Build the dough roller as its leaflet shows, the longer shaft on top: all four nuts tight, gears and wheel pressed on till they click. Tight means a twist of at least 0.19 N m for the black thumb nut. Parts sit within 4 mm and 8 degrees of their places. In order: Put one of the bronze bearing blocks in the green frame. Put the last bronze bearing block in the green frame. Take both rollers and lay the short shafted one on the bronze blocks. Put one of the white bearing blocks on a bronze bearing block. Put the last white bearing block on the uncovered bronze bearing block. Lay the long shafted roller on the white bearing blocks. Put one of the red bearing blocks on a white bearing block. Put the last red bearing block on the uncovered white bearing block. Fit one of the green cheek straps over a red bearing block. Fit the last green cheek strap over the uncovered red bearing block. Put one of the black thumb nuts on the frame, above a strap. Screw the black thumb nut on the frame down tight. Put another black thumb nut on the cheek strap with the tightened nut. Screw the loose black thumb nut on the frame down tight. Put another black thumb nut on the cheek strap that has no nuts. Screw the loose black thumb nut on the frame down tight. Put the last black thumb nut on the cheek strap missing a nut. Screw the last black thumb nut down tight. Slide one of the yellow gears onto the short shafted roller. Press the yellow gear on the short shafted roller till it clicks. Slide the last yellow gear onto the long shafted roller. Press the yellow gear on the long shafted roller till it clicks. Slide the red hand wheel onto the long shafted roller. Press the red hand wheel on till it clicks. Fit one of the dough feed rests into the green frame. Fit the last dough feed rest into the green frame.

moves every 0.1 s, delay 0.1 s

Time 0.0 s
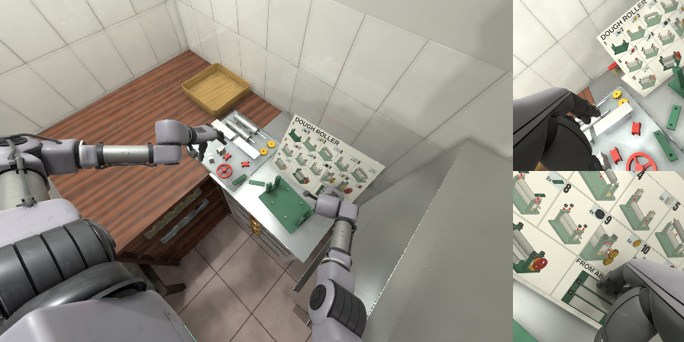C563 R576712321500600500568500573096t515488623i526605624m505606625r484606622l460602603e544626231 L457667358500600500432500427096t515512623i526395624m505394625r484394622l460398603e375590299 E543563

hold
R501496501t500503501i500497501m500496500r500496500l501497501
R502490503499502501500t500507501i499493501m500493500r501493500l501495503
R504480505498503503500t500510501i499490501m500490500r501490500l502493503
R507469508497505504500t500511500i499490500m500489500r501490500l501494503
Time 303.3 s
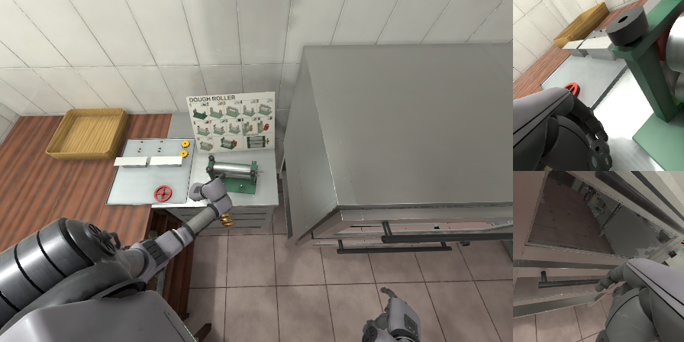C563 R586682228500600500568500574062t515494624i525599625m505544574r489540566l473537559e511654159 L429729334500600499595500467015t514468624i522439625m505436625r488457556l472460551e417654257 E543563

L500507500
hold
hold
hold
hold
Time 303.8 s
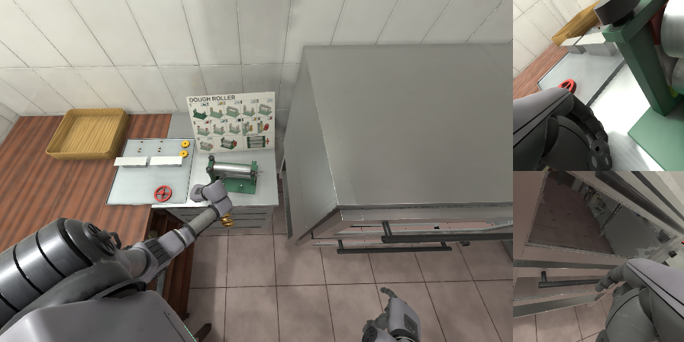C563 R586682228500600500568500574062t515494624i525599625m505544574r489540566l473537559e511654159 L429732334500600500595500467015t514468624i522439625m505436625r488457556l472460551e418654258 E543563

hold
L499500500
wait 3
Lt502486496i499507498m500508497
Lt500499500i500501500m500501500
Lt500501500i500499500m500499500
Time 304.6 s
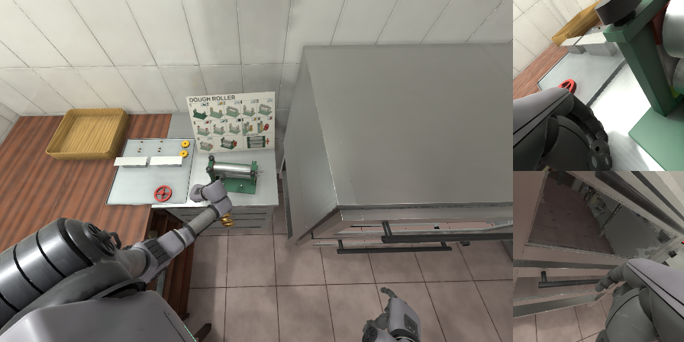C563 R586682228500600500568500574062t515494624i525599625m505544574r489540566l473537559e511654159 L429732334500600500595500467016t514468624i522439625m505436625r488457556l472460551e418654258 E543563

hold
Lt500500499i500499500m500499500
Li500499500m500499500
Lt500504500i501495500m500495500
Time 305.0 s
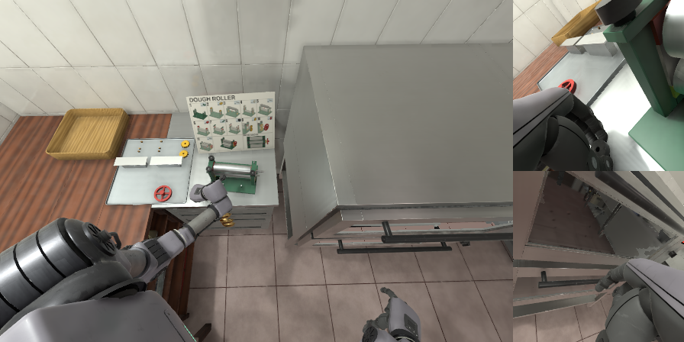C563 R586682228500600500568500574062t515494624i525599625m505544574r489540566l473537559e511654159 L429732334500600500595500467020t514470625i522438625m505434626r488457556l472460551e418654258 E543563

Lt501508500i501491500m500491500r500502504l500501504
Li501493500m500494500r500503506l501503505
Lt501504500m500498500r500502507l501502506
Lm500502500r500501506l500501505
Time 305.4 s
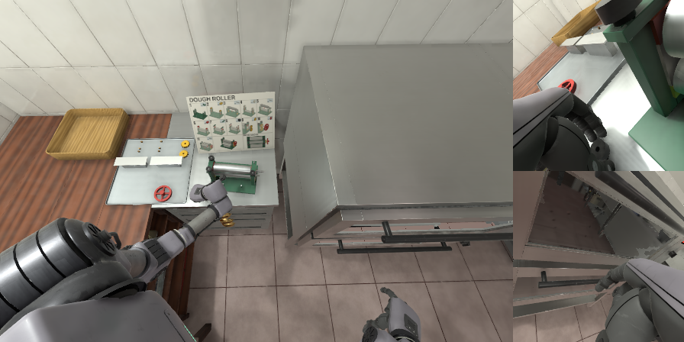C563 R586682228500600500568500574062t515494624i525599625m505544574r489540566l473537559e511654159 L429732334500600500595500467034t515477624i523430626m505427626r488459559l473461554e418654258 E543563

Lt500499500m500503500r500500504l500500504
Lr500500503
hold
hold
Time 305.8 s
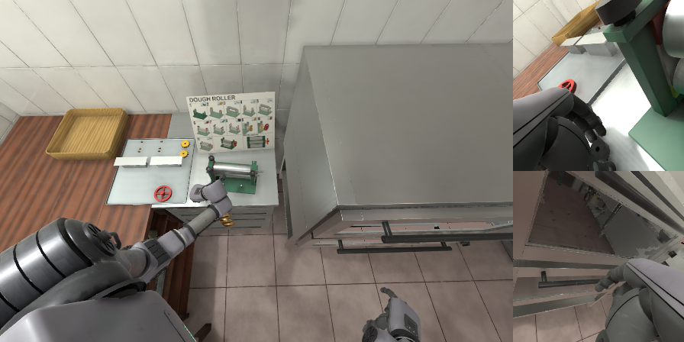C563 R586682228500600500568500574062t515494624i525599625m505544574r489540566l473537559e511654159 L429732334500600500595500467033t515477624i523429626m505429626r489460566l473462559e418654258 E543563

hold
L500498500
L500495500
L499489500
L499480500
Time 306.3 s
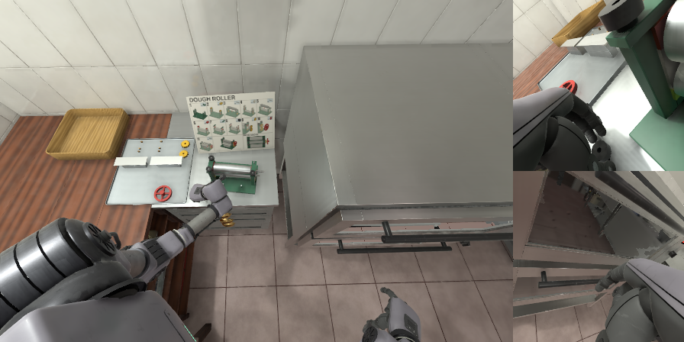C563 R586682228500600500568500574062t515494624i525599625m505544574r489540566l473537559e511654159 L429730334500600500595500467033t515477624i523429626m505430626r489460566l473462559e417654257 E543563

L500471500
L501464501
L500467500
L500476500
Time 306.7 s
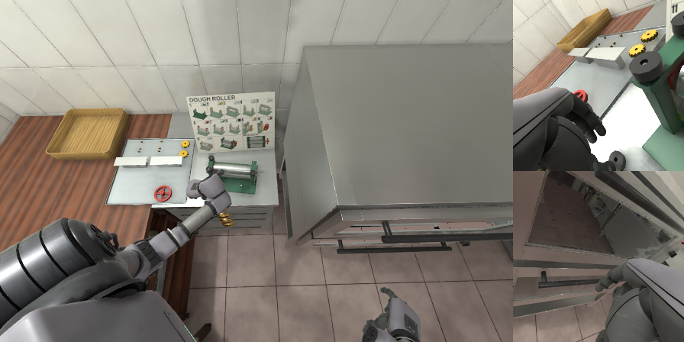C563 R586682228500600500568500574062t515494624i525599625m505544574r489540566l473537559e511654159 L429717334500600500595500467033t515477624i523429626m505430626r489460566l473462559e413653256 E543563

L500486500
L500494500
hold
hold
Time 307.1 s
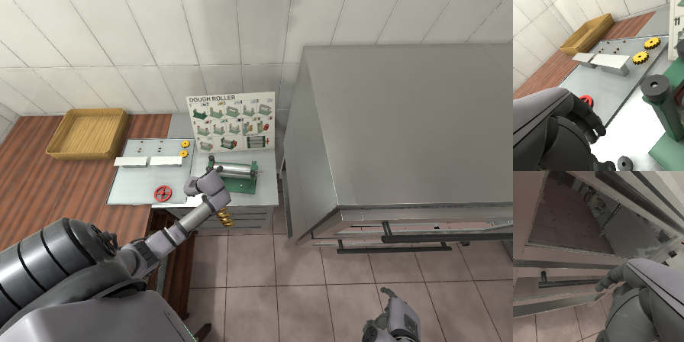C563 R586682228500600500568500574062t515494624i525599625m505544574r489540566l473537559e511654159 L429712334500600500595500467033t515477624i523429626m505430626r489460566l473462559e410653256 E543563

hold
L500500500500504500500
L500500500500509500500
L499501498500517500500
L500501498500523500500
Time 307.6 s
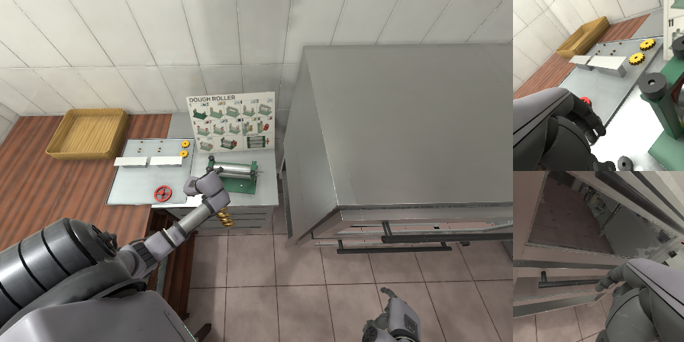C563 R586682228500600500568500574062t515494624i525599625m505544574r489540566l473537559e511654159 L429712334500600500592500462033t515477624i523429626m505430626r489460566l473462559e409653255 E543563

L499502497500525500500
L499503498501524500500
L499503498501518499500
L499503499500512499500
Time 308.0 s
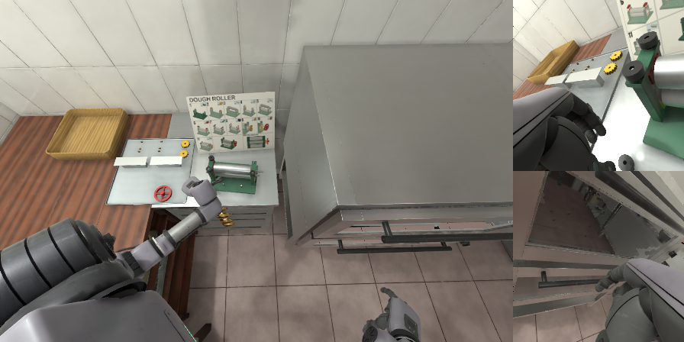C563 R586682228500600500568500574062t515494624i525599625m505544574r489540566l473537559e511654159 L429713333500600500573500432033t515477624i523429626m505430626r489460566l473462559e402650248 E543563

L500502500500506500500
hold
hold
hold
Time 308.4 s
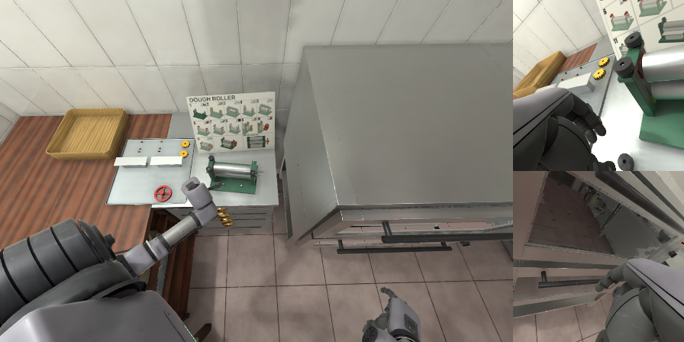C563 R586682228500600500568500574062t515494624i525599625m505544574r489540566l473537559e511654159 L429714333500600500565500424033t515477624i523429626m505430626r489460566l473462559e399649247 E543563

L500508500
L500518500
L501527500
L501531501
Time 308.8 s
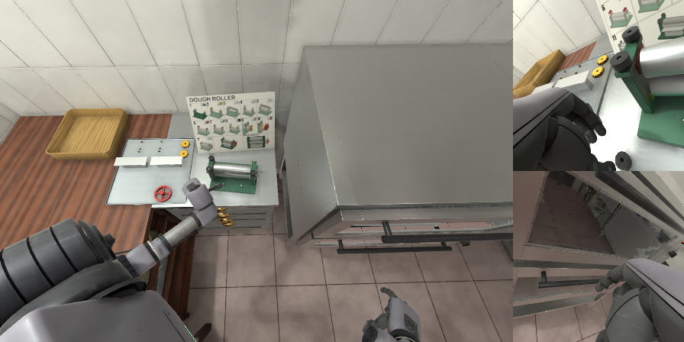C563 R586682228500600500568500574062t515494624i525599625m505544574r489540566l473537559e511654159 L429717332500600500565500424033t515477624i523429626m505430626r489460566l473462559e401650247 E543563

L500529501501501499500
L500524500
L499515500500500500500
L500508500
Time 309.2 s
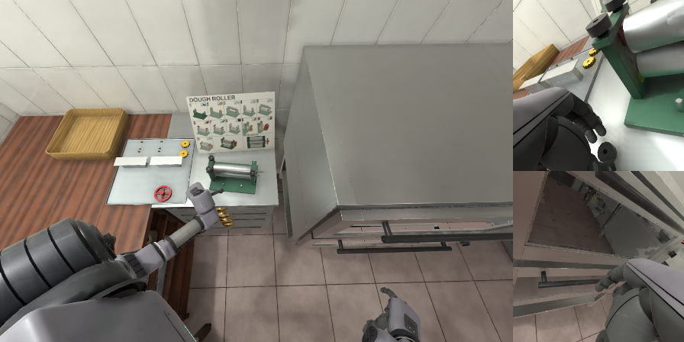C563 R586682228500600500568500574062t515494624i525599625m505544574r489540566l473537559e511654159 L429730333500600500564500423033t515477624i523429626m505430626r489460566l473462559e405651248 E543563

hold
L500501500
hold
hold
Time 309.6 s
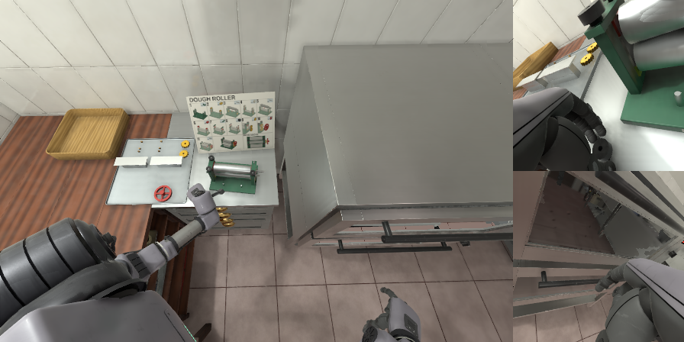C563 R586682228500600500568500574062t515494624i525599625m505544574r489540566l473537559e511654159 L429732333500600500565500424033t515477624i523429626m505430626r489460566l473462559e407652248 E543563

Lt500499500i500502500m500502500
Lt500495500i499506500m500506500
hold
Lt500496500i499506500m500506500
Lt500496500i499506500m500506500
Lt500496500i499506500m500506500
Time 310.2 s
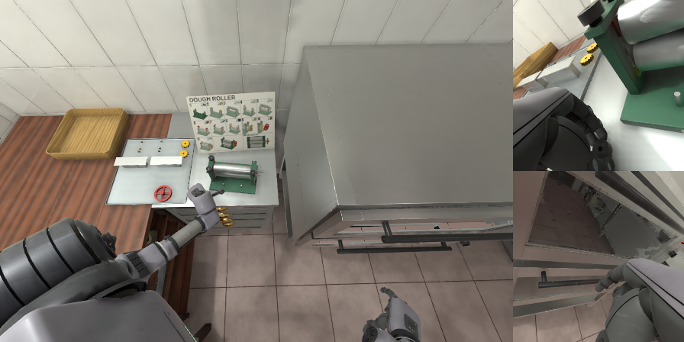C563 R586682228500600500568500574062t515494624i525599625m505544574r489540566l473537559e511654159 L429732333500600500565500424023t515472624i522435626m505435626r489460566l473462559e407652248 E543563

Lt500499499i500502499m500501499
Lt501488497i500505498m500505497r500500499l500500499
Lt502477492i499510496m500509495r500500497l500500497
Lt503471489i499513495m500513494
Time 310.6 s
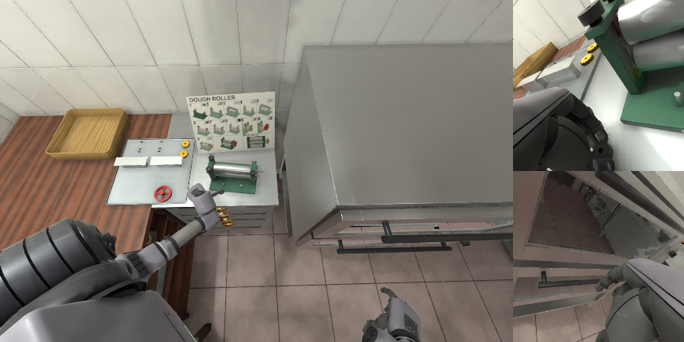C563 R586682228500600500568500574062t515494624i525599625m505544574r489540566l473537559e511654159 L429732333500600500565500424020t515473624i522438625m505438625r489460566l473462559e407652248 E543563

Li499514495r500500497
Li499515495m500514494r500500497l500500498
Ll500500498
Lr500500497l500500498
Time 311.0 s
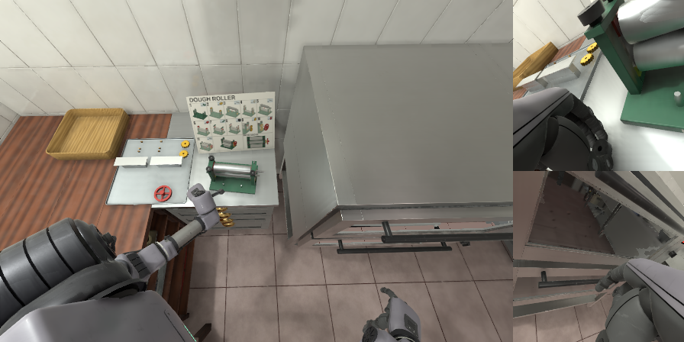C563 R586682228500600500568500574062t515494624i525599625m505544574r489540566l473537559e511654159 L429732333500600500565500424017t515470624i522438625m505438625r489460562l473462556e407652248 E543563

L500499500r500499497l500499498
L500495500
L501489500t502474490r500499497l500499498
L504477502500499500500
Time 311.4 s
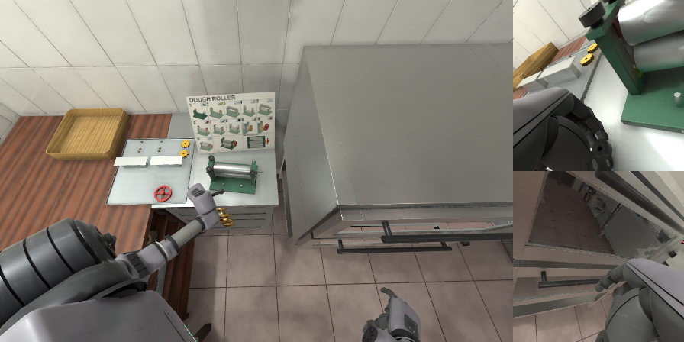C563 R586682228500600500568500574062t515494624i525599625m505544574r489540566l473537559e511654159 L429731333500600500565500424017t515469624i522438625m505438625r488459559l473462554e406652248 E543563

L508464504500498500500
L511453507500497500500r500499499l500499499
L515448509500496500500
L524452513500494500500
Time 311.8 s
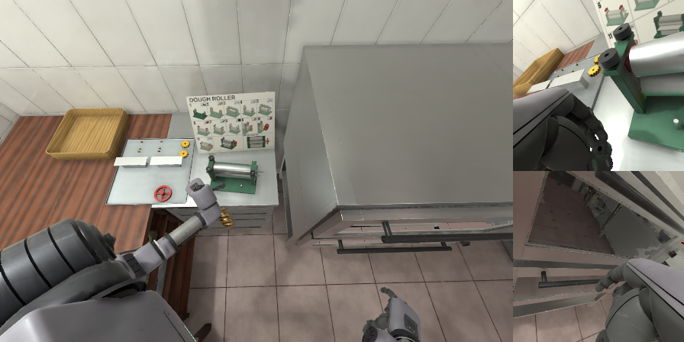C563 R586682228500600500568500574062t515494624i525599625m505544574r489540566l473537559e511654159 L432717334501600500567500425017t515469624i522438625m505438625r488458556l473461552e404651248 E543563

L532462516499492500500
L542474521499490500500
L548484526500489501500
L552490527500488501500
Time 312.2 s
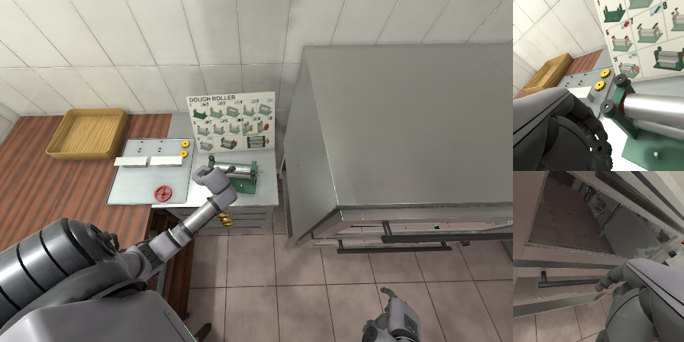C563 R586682228500600500568500574062t515494624i525599625m505544574r489540566l473537559e511654159 L445700341501600500575500433017t515469624i522438625m505438625r488457556l472460552e417654256 E543563

L554492528500487500500
L553493528500487500500
L552493528500487500500
L552493527500487500500
